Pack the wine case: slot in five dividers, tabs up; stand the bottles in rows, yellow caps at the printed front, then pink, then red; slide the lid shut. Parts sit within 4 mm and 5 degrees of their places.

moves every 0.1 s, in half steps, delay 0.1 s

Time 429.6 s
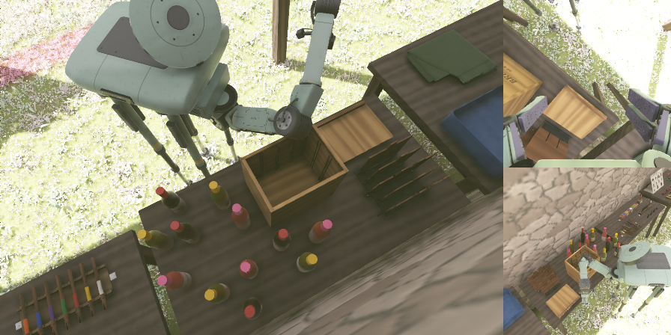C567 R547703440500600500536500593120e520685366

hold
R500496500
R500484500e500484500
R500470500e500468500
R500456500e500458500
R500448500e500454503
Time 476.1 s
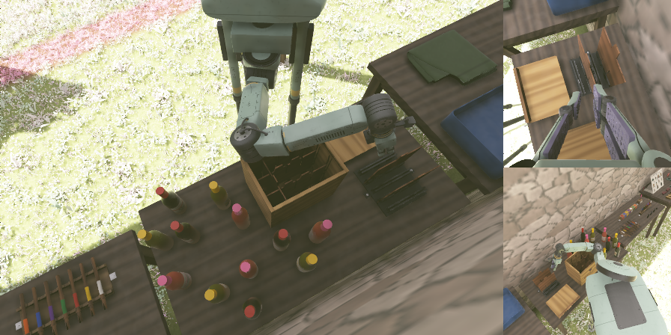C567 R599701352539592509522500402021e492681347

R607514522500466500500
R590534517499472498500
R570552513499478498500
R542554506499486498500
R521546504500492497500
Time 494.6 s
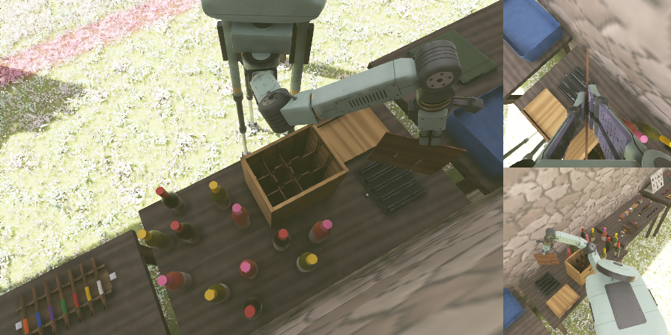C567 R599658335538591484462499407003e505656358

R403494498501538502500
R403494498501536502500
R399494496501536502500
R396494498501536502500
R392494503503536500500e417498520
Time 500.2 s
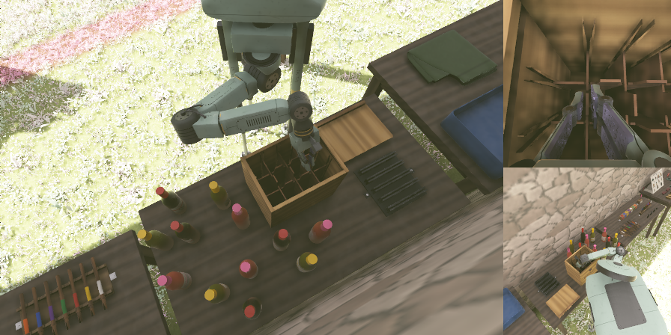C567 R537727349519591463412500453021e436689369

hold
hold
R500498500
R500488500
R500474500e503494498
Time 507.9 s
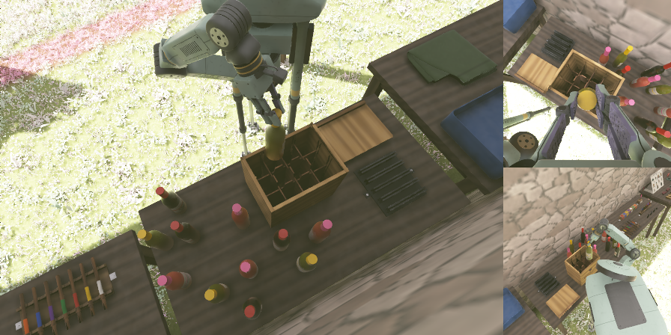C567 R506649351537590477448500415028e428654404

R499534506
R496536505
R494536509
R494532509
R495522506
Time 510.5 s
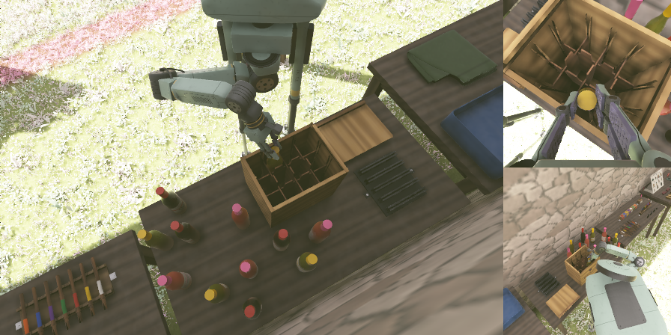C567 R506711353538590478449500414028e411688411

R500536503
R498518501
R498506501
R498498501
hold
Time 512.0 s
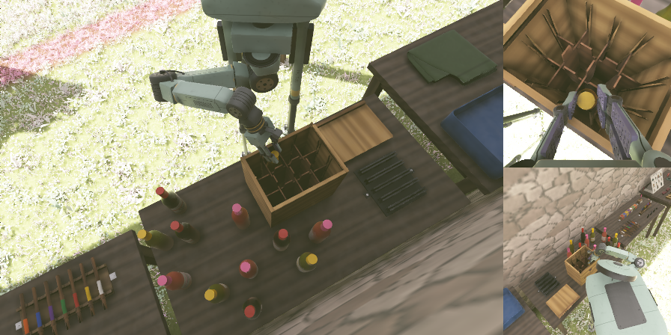C567 R506709354538590478449501414034e411688411

R505446484
R511464462
R517484440499498498500
R523496420498496497500
R526500405498496497500
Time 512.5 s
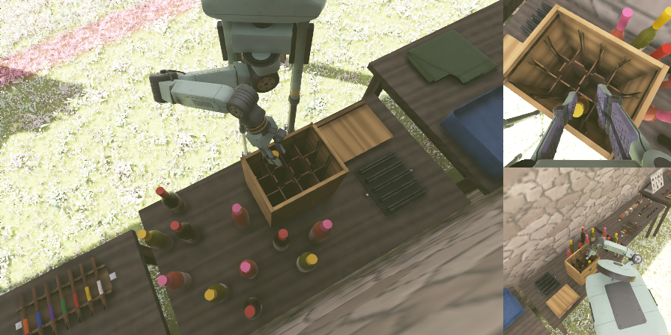C567 R509701342539590479451501413034e416681401

R530500397496496495500
R530500397496496495500
R529500396495496496500
R528500397495494496500
R529502398495494494500
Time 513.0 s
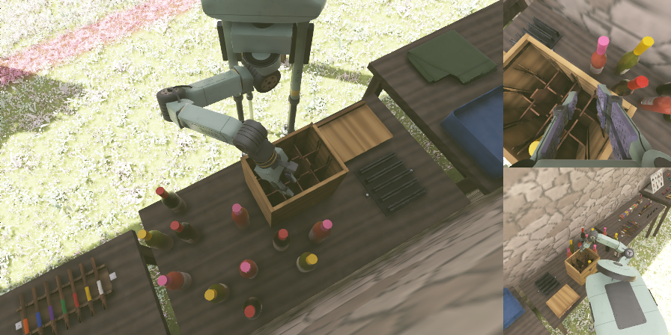C567 R517701315543588479455501411034e427681382

R530502397495496494500
R529502398494496495500
R529500396494496495500
R529500396496496495500
R529500396496496495500
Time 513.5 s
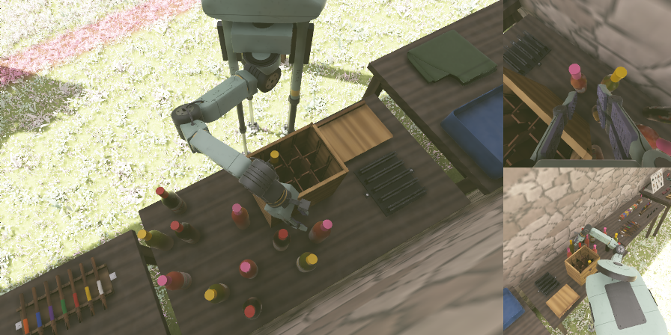C567 R525701288549585479460501409034e442683366

R528504401495496496500
R524508409496498498500
R519516428496498498500
R514526455
R506530475
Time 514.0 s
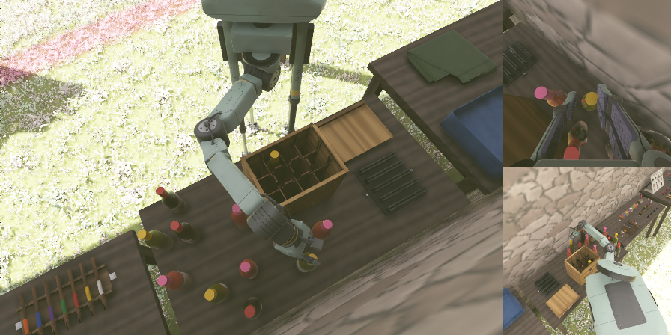C567 R531704268551583480463500407034e458685355

R502522489
R500512497
R500508500
R500506500
hold
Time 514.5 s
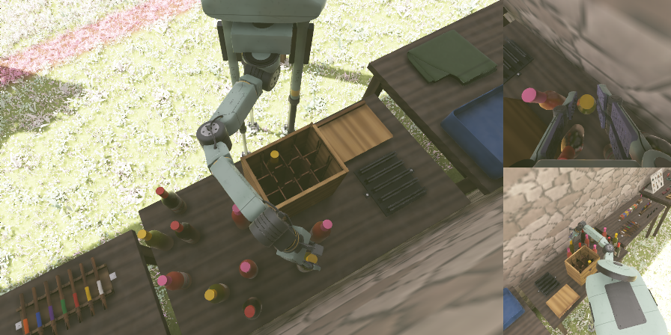C567 R531708266551583479462500407034e458687354

hold
hold
R498508501502500499508
R498520501
R498538501
R501548502
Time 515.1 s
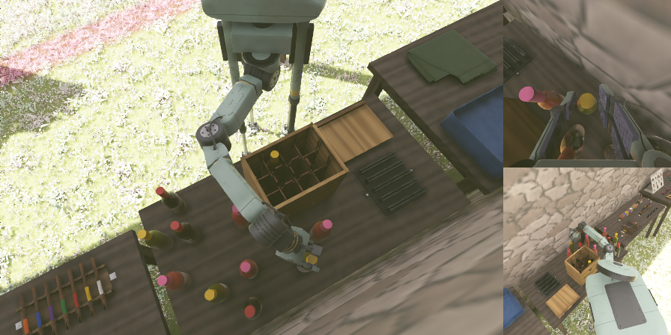C567 R531712267552583479462500407042e457689354

R501542502
R500528500
R500512500
hold
hold
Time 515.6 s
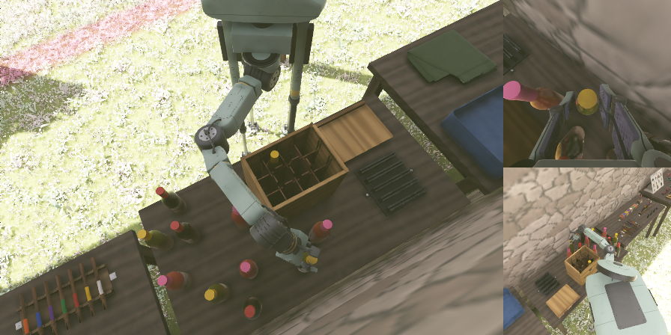C567 R531718267552583479462500407042e455692355

hold
R500500500500500500460
R500500500500500500460
R500500500500500500460
hold
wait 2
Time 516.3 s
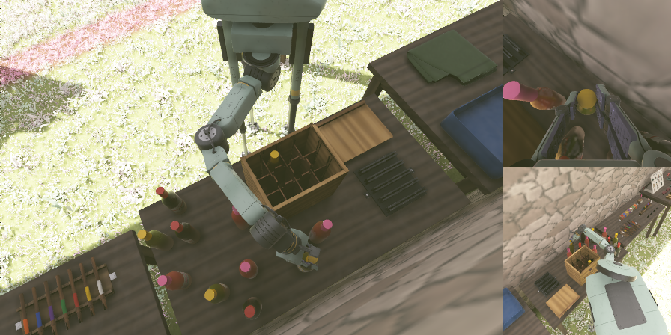C567 R531718267552583479462500407029e455692355

hold
hold
R500492500
R500480500
R500452500
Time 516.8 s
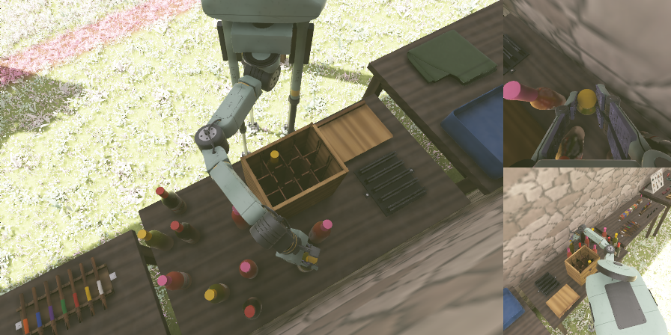C567 R531718267552583479462501407029e456692354

R500418500
R500392503
R499382506
R500380510
R499380516497496500500
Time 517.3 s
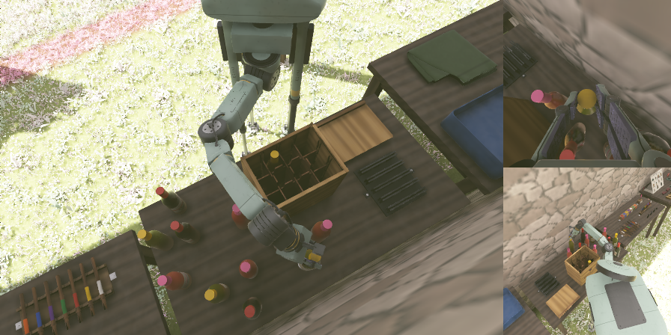C567 R531695267551583480462501407029e463678354

R502384526497490500500
R502388536499486498500
R503390548499484498500
R503396560499480498500
R502406573497478500500
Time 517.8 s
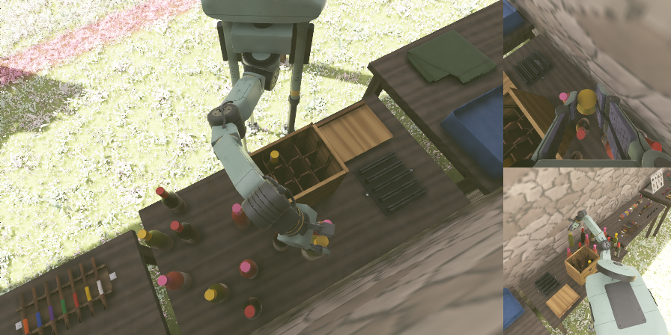C567 R531666276553583486473501404029e473663357

R502418583499476498500
R501432592499476498500
R504444602499474498500
R503456610499472498500
R503466613500472500500
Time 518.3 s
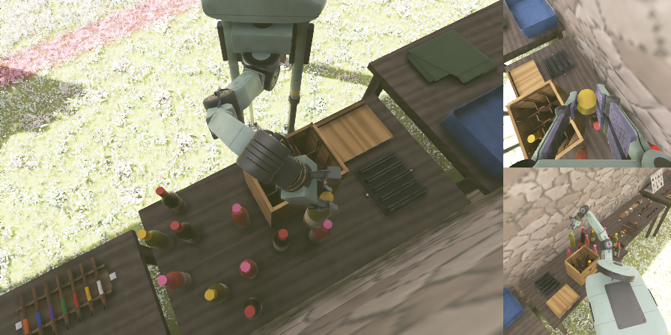C567 R532648300556583497495500400029e466657363

R504476615500472500500
R504486615500470500500
R503492618500470500500
R502496616502472499500
R502498616502474499500
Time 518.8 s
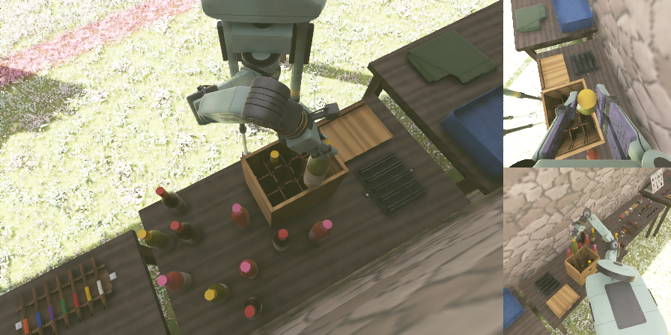C567 R533644331554583511521500402029e455659368

R502498616500474500500
R503498610500478500500
R502498599500482500500
R502506576500486497500
R501518554500488497500
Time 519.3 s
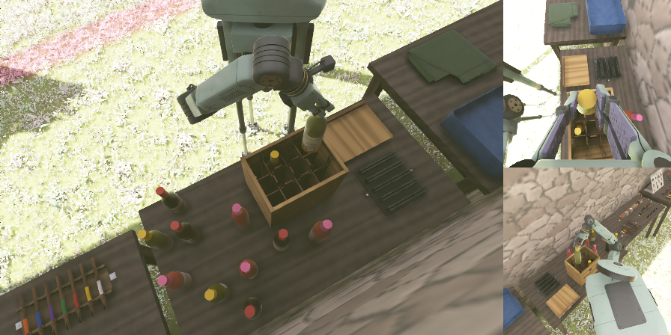C567 R534644359551583522539500408029e449662370

R499528536502490499500
R500534520501492502500
R499538508500494500500
R500538503500496500500
R499536506502496499500
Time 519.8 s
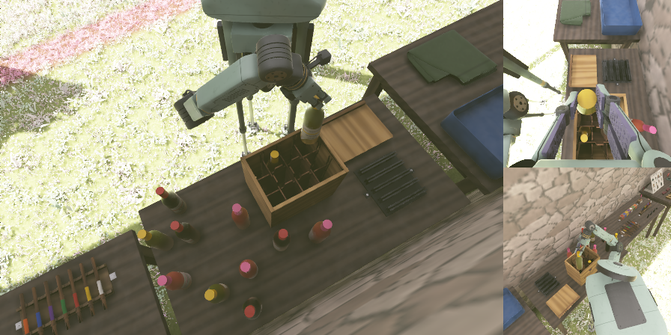C567 R535653366550583525546500411029e445669369

R502538509500496500500
R502540509500496500500
R502542509e483528500
R500536507e485520504
R498524504
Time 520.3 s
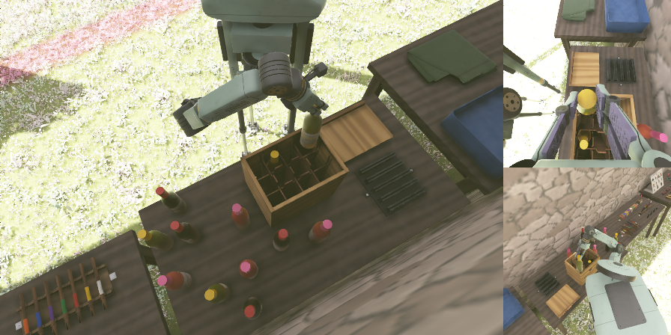C567 R535665368549583527549500413029e441677368

R498510501
R500504500
R500502500
hold
R498496501
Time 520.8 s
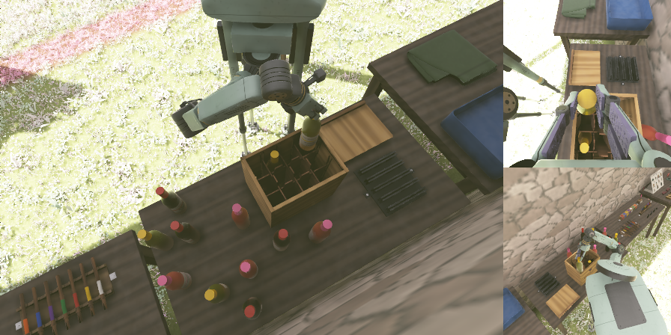C567 R535668368549583527549500413029e441678368

hold
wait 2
R500502503
R499510506501500502500
R498516504
R498518501
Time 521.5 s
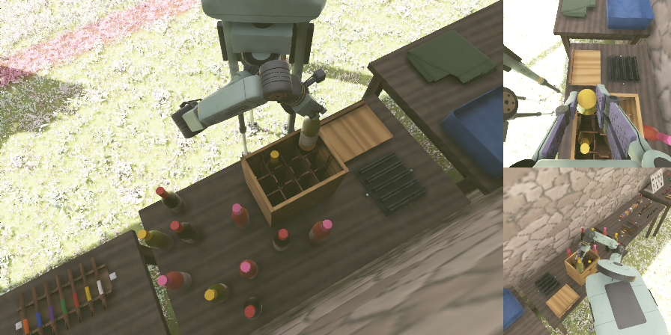C567 R535670369548583527549501413029e440679368

R500520500
R500524500
R500534500
R498550501
R497568500
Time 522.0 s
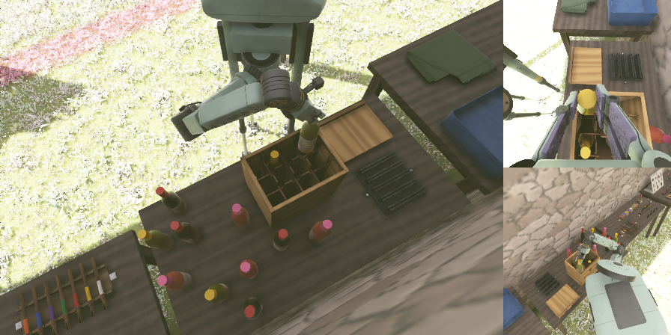C567 R535678369548583527549500413029e437686368

R499582498
R499590498
R498588501
R498586501
R497578500
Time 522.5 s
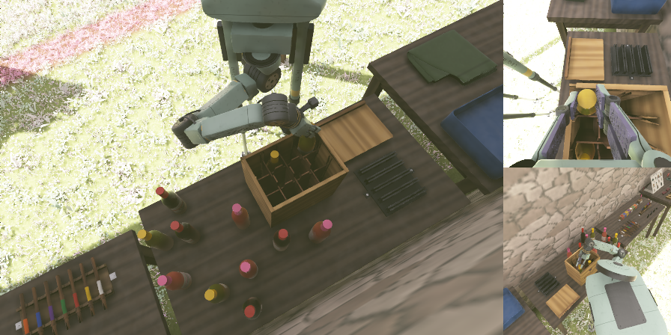C567 R535702369549583527549500413029e433703370

R497562500e490538513
R497544500e491524512
R500528500e493516508
R500516500
R500506500
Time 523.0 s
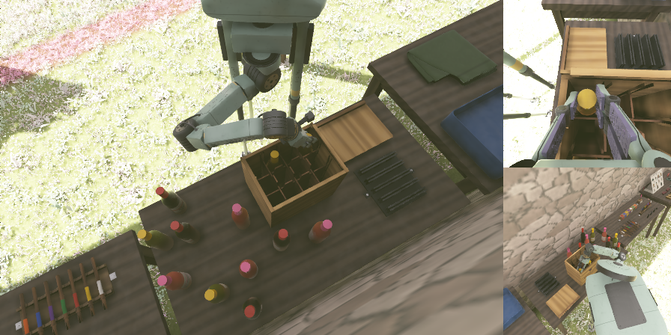C567 R535716369548583527549501413029e431711373

hold
hold
R498500501501500502510
R498500501500500500505
hold
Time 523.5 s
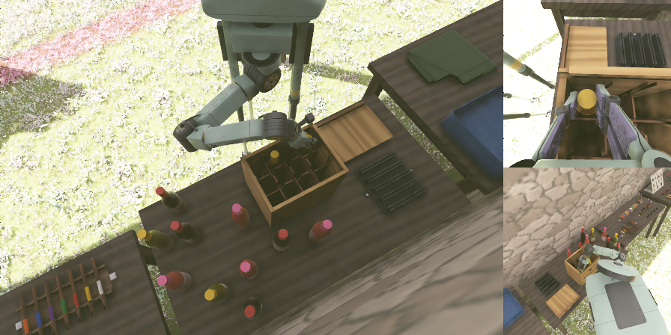C567 R535716369548583527548501413032e431711373

hold
R498492501501498502500
R498480501
R500460503
R500438500
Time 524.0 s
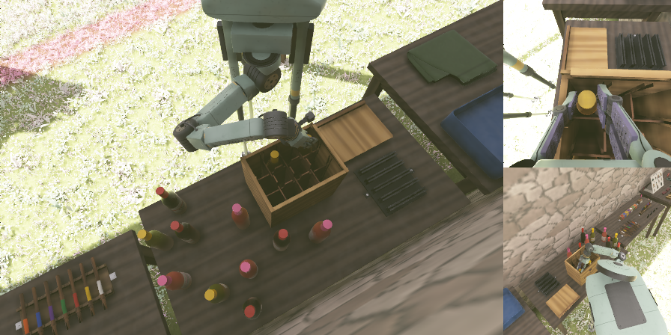C567 R535712369548583528549501413034e431708372

R492430493500504500500
R478446487500508500500
R454470475500512500500
R430488457500520500500
R413498448500526503500
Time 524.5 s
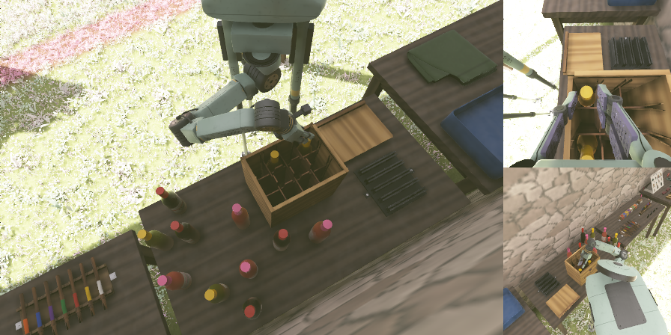C567 R526700363550583523541501409034e428703376

R404500442500530503500
R401500442500534503500e455506566
R401502442498538504500e451480582
R404502442498538504500e457472580
R405500444498540504500
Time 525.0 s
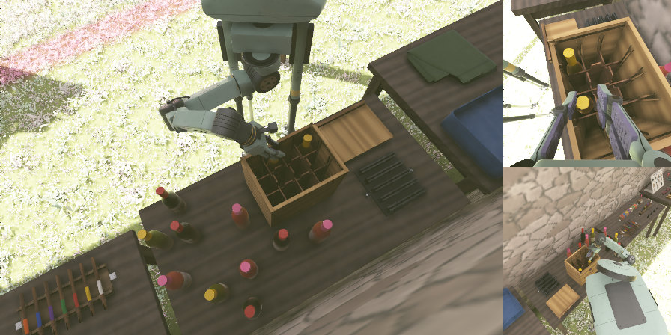C567 R501700348553585506510501401034e415702395

R413500448500538503500
R413502448501540504500
R414502449501540504500
R417500450499540506500
R418500451498540504500
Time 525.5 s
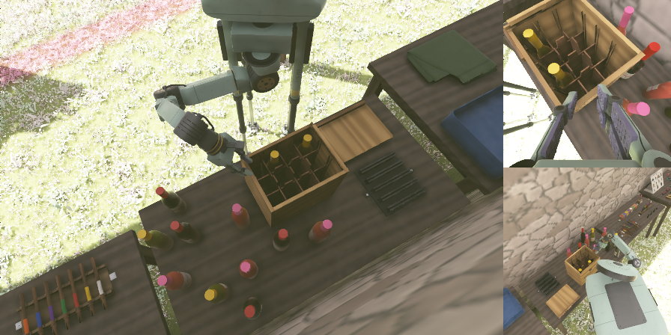C567 R478701335550586488475502403034e411700406

R418500451500540503500
R421500452501538504500
R421500452501540504500
R420500453500540503500
R418500451500540503500
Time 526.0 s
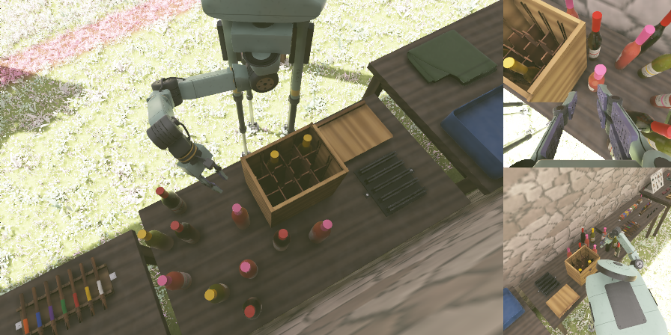C567 R456701322541587472442501418034e410697411

R414500449501540504500
R414500449502540503500
R414500449502540503500
R410500447501540504500
R408502444500538503500
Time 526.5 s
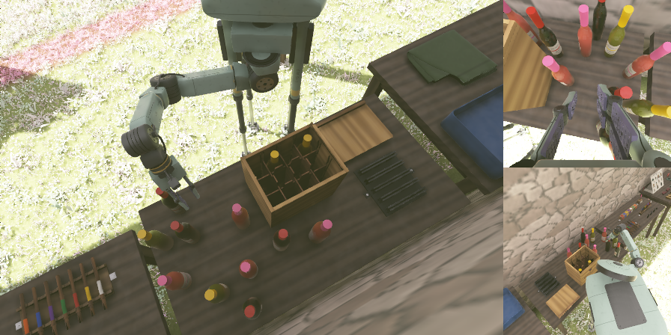C567 R433701308526589462417501445034e411691410

R404500442501538502500
R403502440502538503500
R404500442501534504500
R408502444500530503500
R412506446501526502500
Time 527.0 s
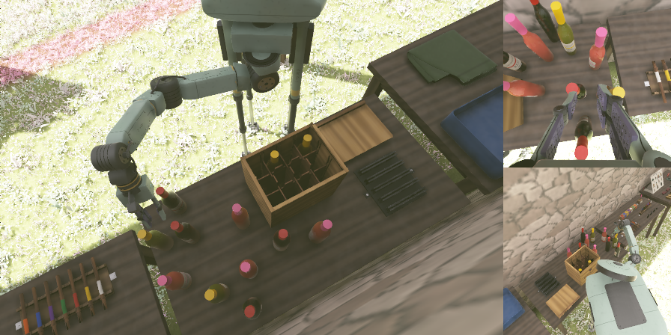C567 R407701294513590458404501473034e415685400

R429518456501520502500
R458526471500510503500
R481528484
R494522492498502501500
R500514497
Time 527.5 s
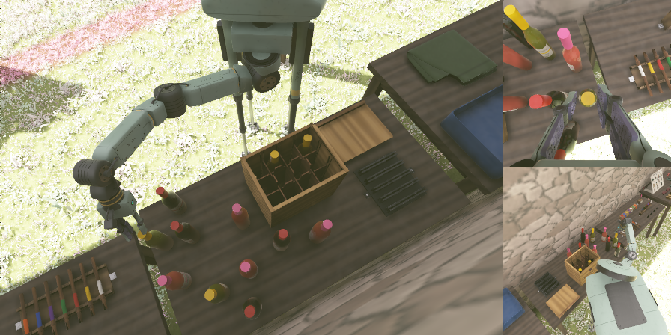C567 R396706287508590457402501483034e419685392

R500508500
R500506500
hold
hold
hold
R500508500500500500508
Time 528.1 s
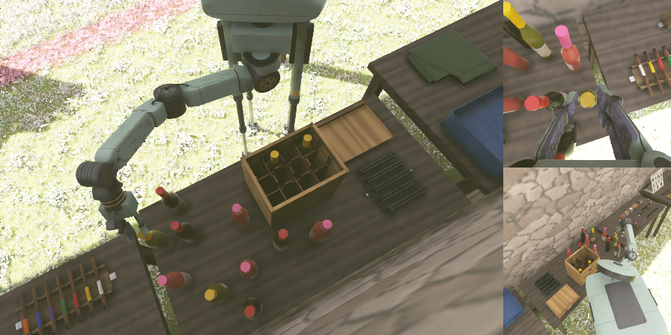C567 R396708287508590457401500483034e418686393

R500520500
R500536500
R500546500
R500540500
R500528500
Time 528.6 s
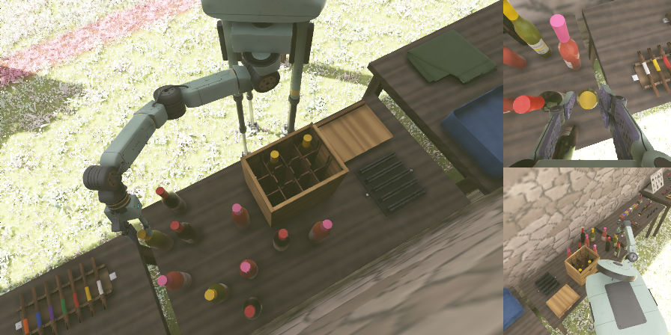C567 R396717287508590457401500483042e416691395

R500512500
hold
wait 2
R502500499500500500460
R502500499500500500460
R500500500500500500460
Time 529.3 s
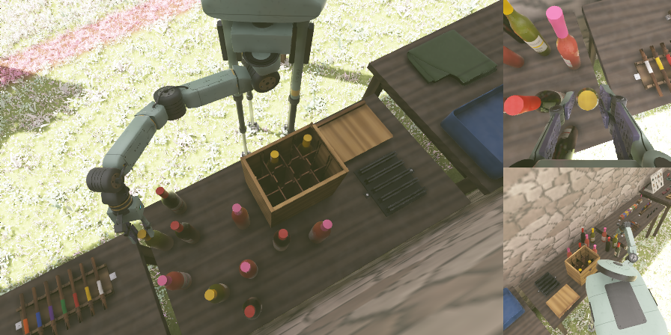C567 R396718287508590457401500483041e416692395

R500500500500500500461
hold
R500500500
hold
hold
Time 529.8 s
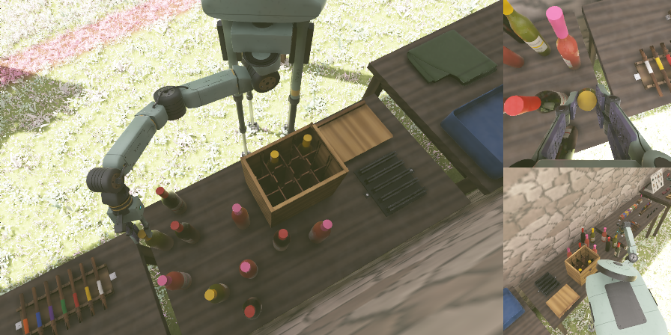C567 R396718287508590457401500483029e416692395

R500494500
R500482500
R501456502
R501424502498500501500
R500398503
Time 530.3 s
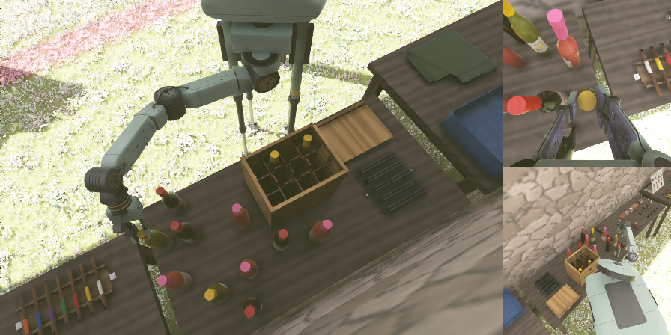C567 R396713287508590458402501483029e418688393

R501386502
R508384507
R515386516
R524392532
R532402543
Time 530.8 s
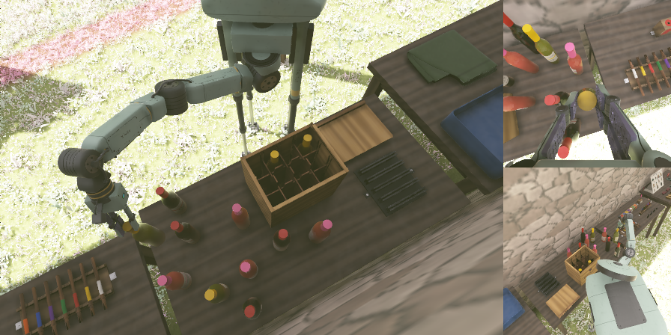C567 R398685289508590457401501483029e425671389

R540408553
R545410556
R548416557
R553418558498498501500
R559424558498496501500
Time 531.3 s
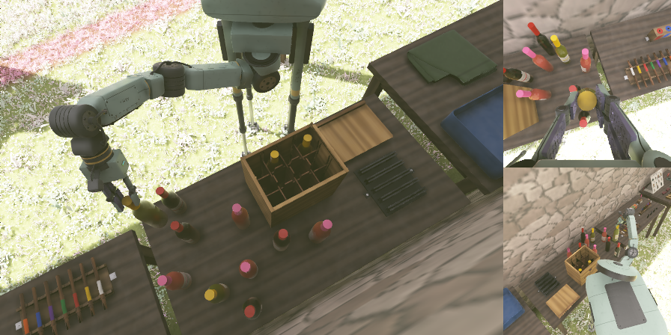C567 R410663303508590457401500483029e425661400

R566430558500494500500
R575440556500494500500e500482530
R582450556500494500500e497488532
R588460554499494498500e496488535
R593470550499492498500
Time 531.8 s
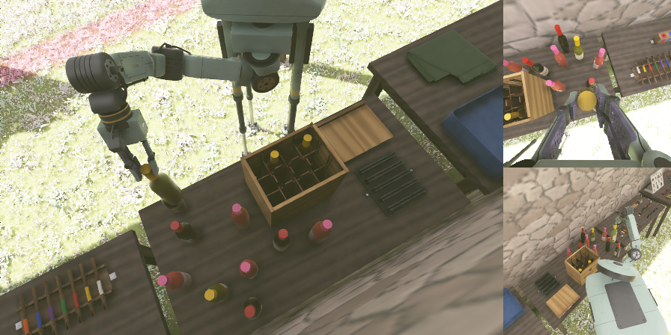C567 R429647318509590457402500478029e424656409

R599480548500492500500
R602488546500492500500e494504512
R604492545500492500500
R602496543500490500500
R602496543500490500500
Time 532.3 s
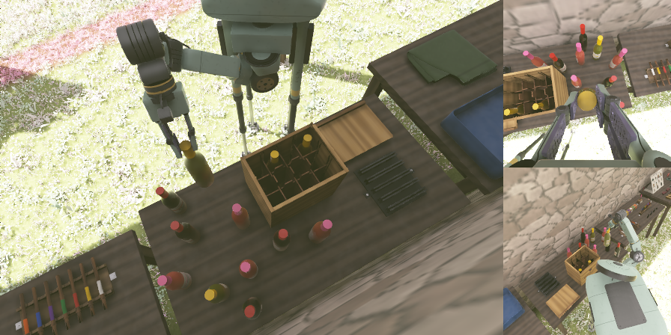C567 R455644330512590458404499472029e424655413

R601496542499492498500e503500488
R602496543499492498500
R598498541500492500500
R589498536500494500500
R576500531500496500500
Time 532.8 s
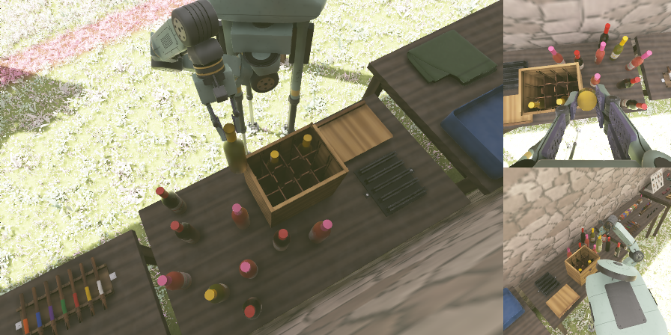C567 R481644341515590459406499465029e426652411

R558508524499496498500
R540520517
R526528511500498500500
R512532506500498500500
R502534503500498500500
